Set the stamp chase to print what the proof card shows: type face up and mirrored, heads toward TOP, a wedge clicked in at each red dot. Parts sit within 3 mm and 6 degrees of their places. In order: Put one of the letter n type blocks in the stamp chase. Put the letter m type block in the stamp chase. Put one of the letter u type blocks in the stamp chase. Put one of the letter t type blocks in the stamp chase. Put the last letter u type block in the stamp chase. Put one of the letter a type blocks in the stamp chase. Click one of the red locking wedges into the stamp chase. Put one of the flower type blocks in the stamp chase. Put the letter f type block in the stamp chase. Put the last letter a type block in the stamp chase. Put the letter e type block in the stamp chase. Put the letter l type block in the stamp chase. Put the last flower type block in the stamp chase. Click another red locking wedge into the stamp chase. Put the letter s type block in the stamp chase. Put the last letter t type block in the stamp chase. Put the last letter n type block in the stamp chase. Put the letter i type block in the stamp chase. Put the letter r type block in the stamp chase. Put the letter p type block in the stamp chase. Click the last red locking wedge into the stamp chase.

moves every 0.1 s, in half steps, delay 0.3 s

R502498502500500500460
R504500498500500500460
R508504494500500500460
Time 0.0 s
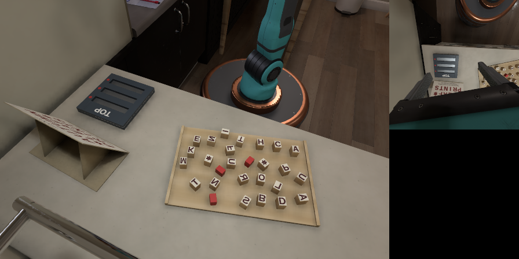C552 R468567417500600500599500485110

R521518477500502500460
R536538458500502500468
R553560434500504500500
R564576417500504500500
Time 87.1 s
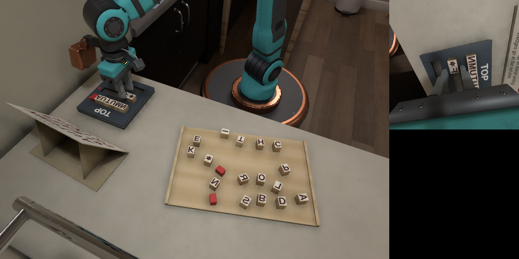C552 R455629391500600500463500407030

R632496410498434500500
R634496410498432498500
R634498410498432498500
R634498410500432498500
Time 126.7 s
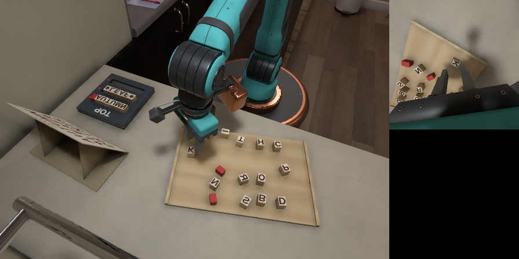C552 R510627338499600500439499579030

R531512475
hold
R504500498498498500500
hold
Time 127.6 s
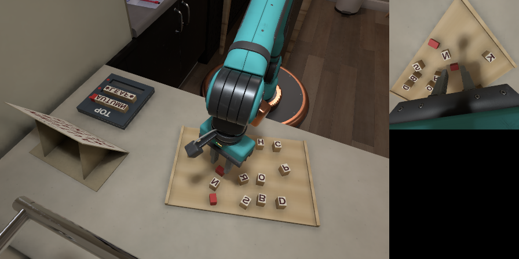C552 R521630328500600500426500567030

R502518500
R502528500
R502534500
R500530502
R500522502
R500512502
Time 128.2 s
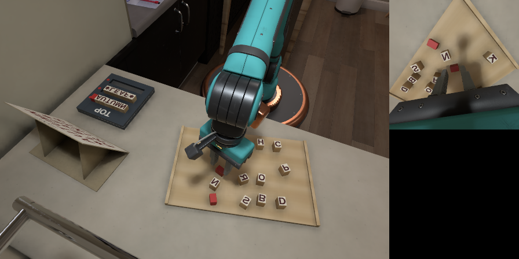C552 R521633328500600500426500567030

hold
hold
R502498502500500500470
hold
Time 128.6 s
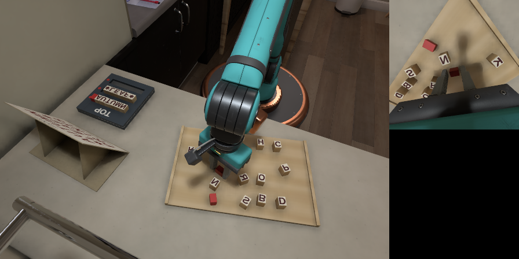C552 R521637328500600500426500567030

hold
hold
R502496500
R502490500
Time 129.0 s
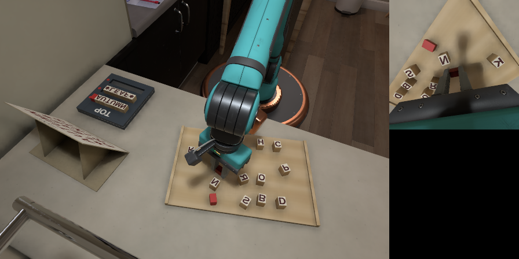C552 R521637328500600500426500567020

R502482500
R502470502
R500458502
R496452506500502500500
R485452513500506500500
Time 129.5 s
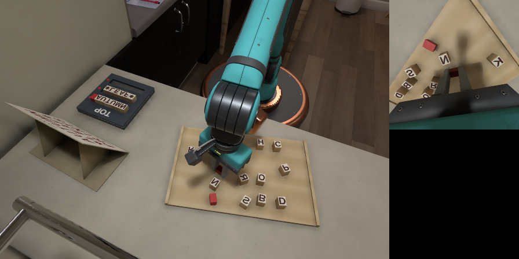C552 R521635328500600500426500567020

R462462534500516500500
R435470555500526500500
R410482578500536500500
R392490591500542500500
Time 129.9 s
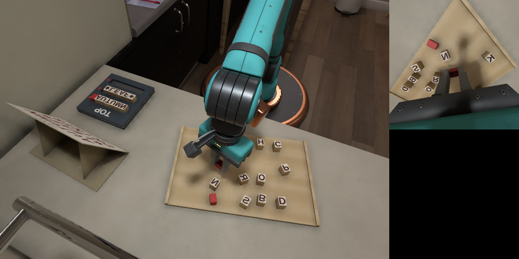C552 R520629329500600500427500569020

R383496599500548502500
R379496600500550502500
R379496600502550502500
R381498600502548502500
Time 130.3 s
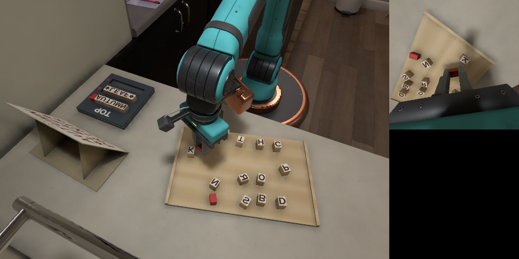C552 R504626342501600500443501582020

R381500600502548502500
R379498602502550502500
R379498602500550502500
R379498602500550500500
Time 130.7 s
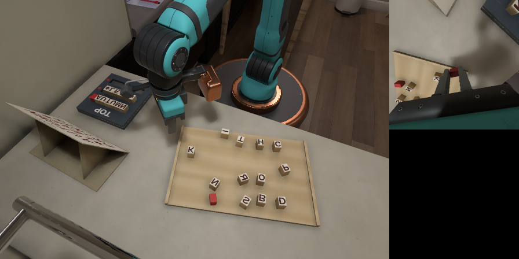C552 R484626358501600500469500595020

R379498600500548500500
R379498600502548502500
R379496600502548502500
R381498600502548502500
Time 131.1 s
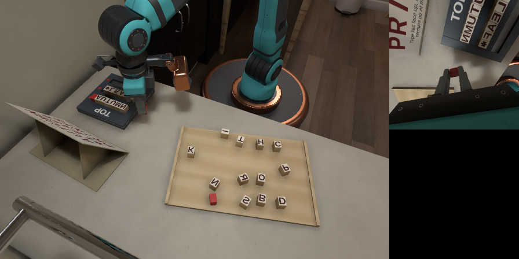C552 R463626376501600499498501600020

R389504593502546502500
R404508582502540502500
R433510559502528502500
R458510536500518502500
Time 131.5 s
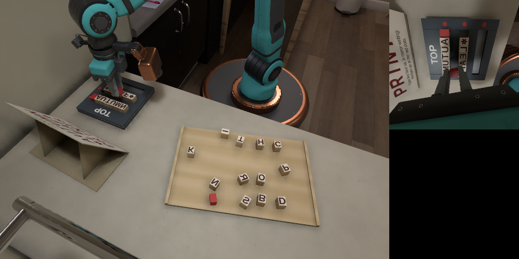C552 R443626392501600500526500597020

R481506517
hold
hold
hold
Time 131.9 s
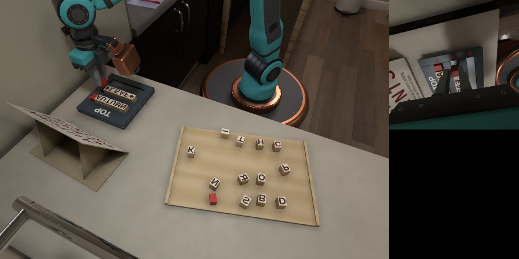C552 R431628402500600500542500591020

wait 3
R504502500
R504510500
R504518500
R502524502
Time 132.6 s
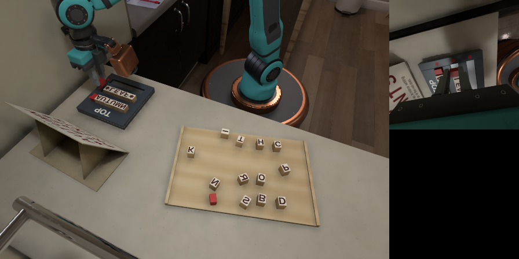C552 R431629402500600500542500591020

R502524502
R502522502
R502518502
R502514502
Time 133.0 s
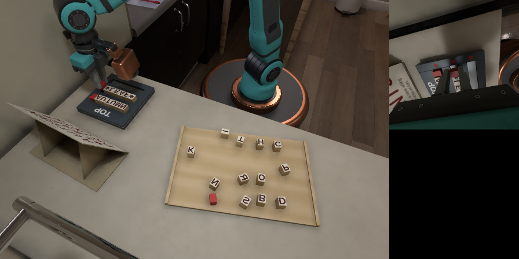C552 R431633402500600500542500591020

R502510502
R502508500
R502506500
R502508500
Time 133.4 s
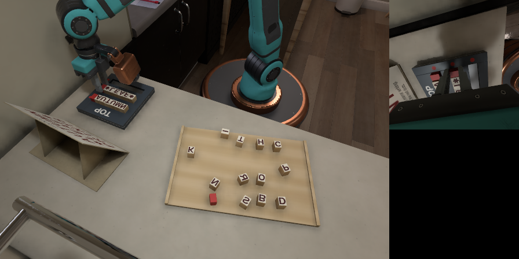C552 R431636402500600500542500591020

hold
hold
R502504500
R502500500
R502498500
R502496500
R502494500
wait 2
R502494500500500500515
R502494500500500500510
hold
R502496502
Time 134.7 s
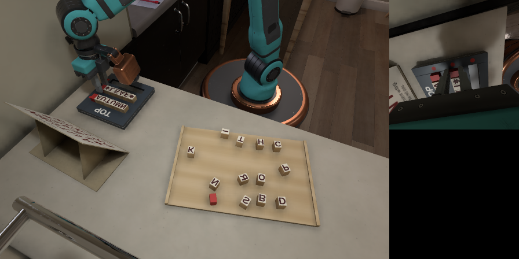C552 R431636402500600500542500591020

R502492502
R502484502
R504474500
R506462498
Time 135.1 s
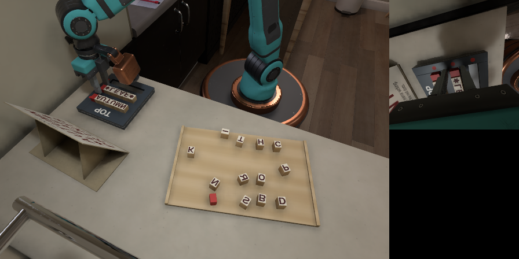C552 R431635402500600500542500591030

R519458487
R538460468500502500500
R565468445
R590480422500504500500
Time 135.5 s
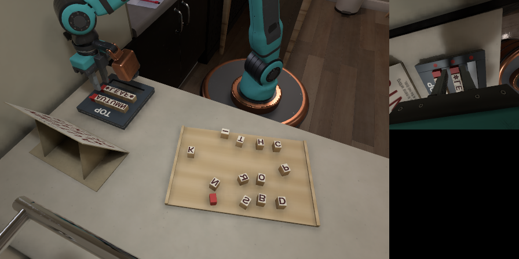C552 R432630401500600500542500591030

R607490407500504500500
R615496399498506500500
R619496398498506500500
R619496398498506500500
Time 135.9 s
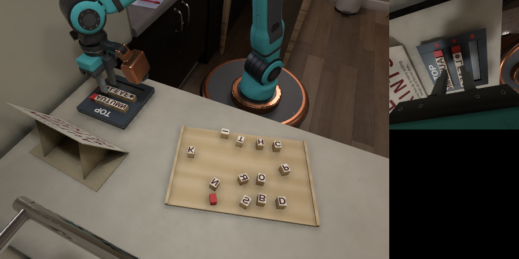C552 R445627390500600501544499590030

R619498396498506500500
R619498396498506498500
R621498396498506498500
R621496396
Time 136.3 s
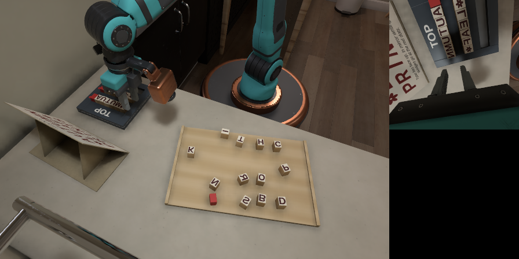C552 R464627372499600500547500588030

R619496396500506500500
R619496396
R619498396498506500500
R621498396498506498500
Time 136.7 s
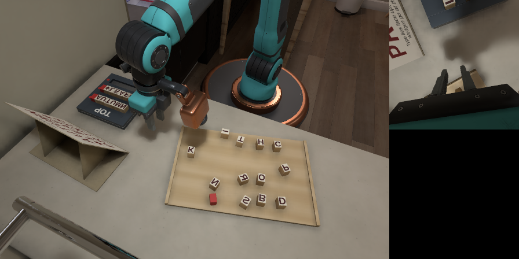C552 R484627354500600501550500587030

R619498396498506498500
R619498394498506498500
R619498396
R621498396498506500500
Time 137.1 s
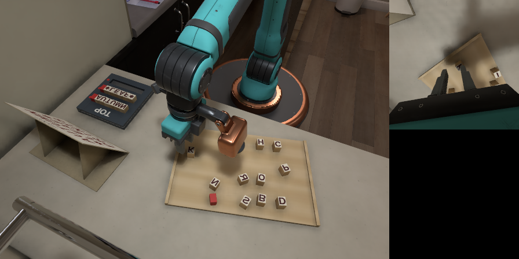C552 R504627336500600501553500585030

R615502399
R604508409500506500500
R582514428500504498500
R554514453
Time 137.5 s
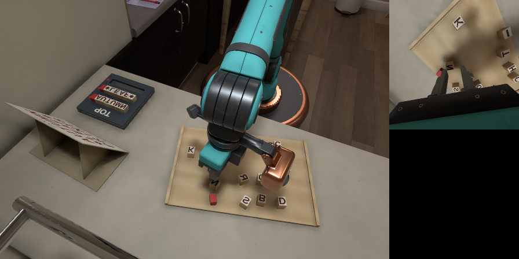C552 R524627318499600500556500583030

R529512475
R512504491
R506500496
hold
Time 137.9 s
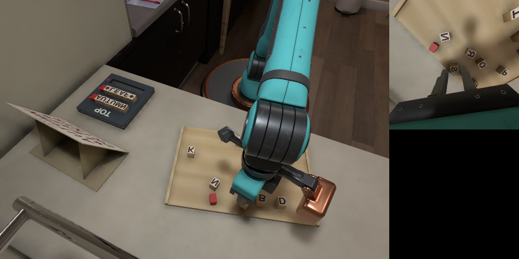C552 R535629308500600501557499582030

hold
hold
hold
hold
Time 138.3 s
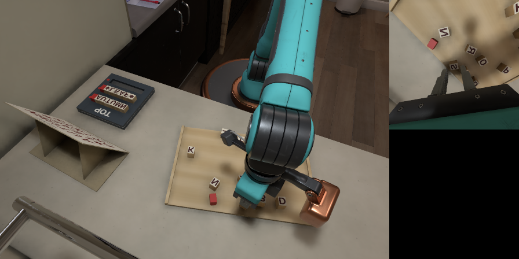C552 R535630308500600500557500582030

R500508502
R500518502
R500528502
R502532502
R502528502
R502522502
R500512502
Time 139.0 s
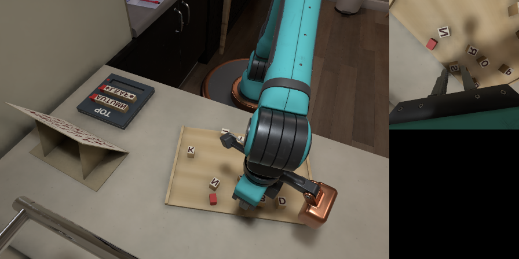C552 R535634308500600500557500582030

R500506502498500500470
hold
R502498502
hold
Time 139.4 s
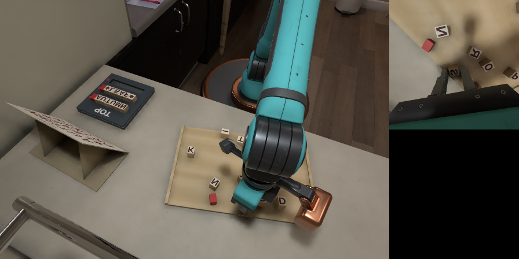C552 R535637308500600500557500582030

R502496502
R502490502
R500482502
R500470502
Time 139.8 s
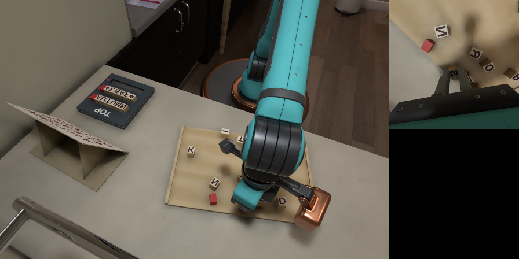C552 R535637308500600500557500582021

R500460502500502500500
R496452508500506500500
R489452518502514500500
R468460543500536500500
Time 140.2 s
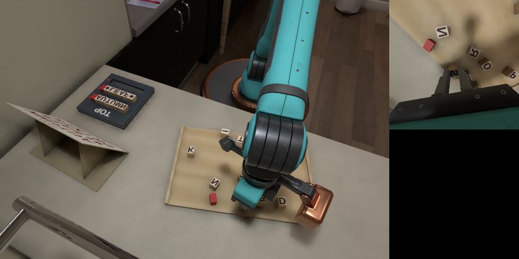C552 R535634308500600500557500582021

R447470570500562500500
R423480596500586500500
R411490614500602502500
R402496623502610502500
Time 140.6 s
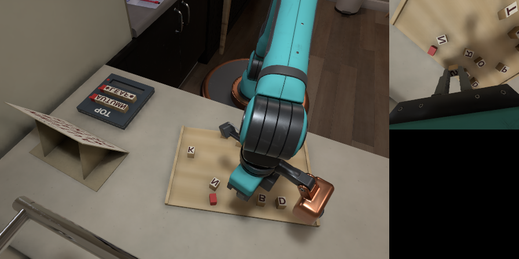C552 R529627316501600500575500566021

R400498627502612502500
R400498627502614502500
R400496627500614502500
R400498627500614502500
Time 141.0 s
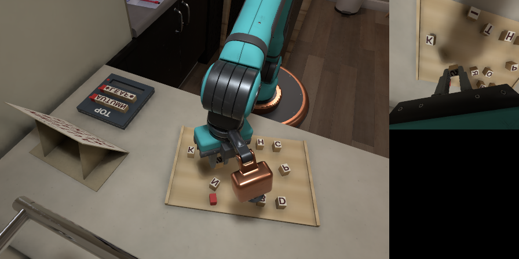C552 R515626333501600500599499516021

R400498629500614502500
R398498627502614502500
R400498629502614502500
R400496627502614500500
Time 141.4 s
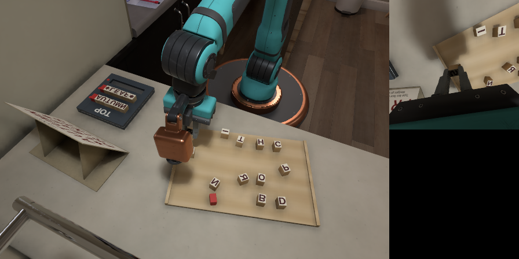C552 R498626354501600499587499450021

R400496629502614500500
R398498627502614502500
R400500625504612502500
R408504618502602502500
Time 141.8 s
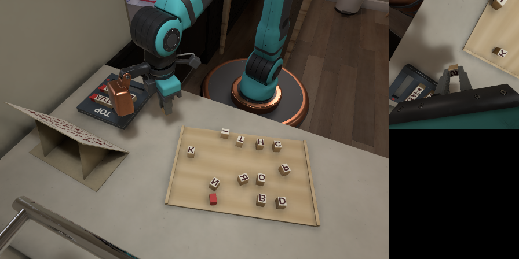C552 R481626376501600499536499407021

R421508602502590502500
R444510575502564502500
R466510546502540500500
R483506521502518500500
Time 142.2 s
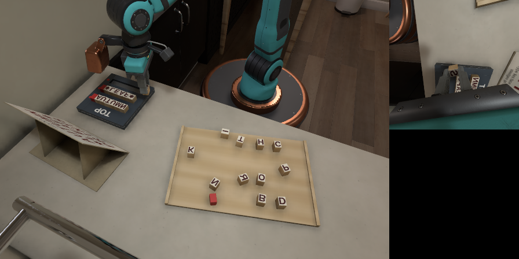C552 R465627396501600499476499403021

hold
hold
R502496502
hold
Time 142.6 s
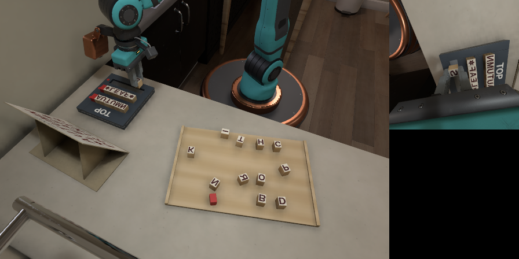C552 R460629402500600500459500409021

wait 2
R502504500
R504510500
R504520500
R504524500
R502524500
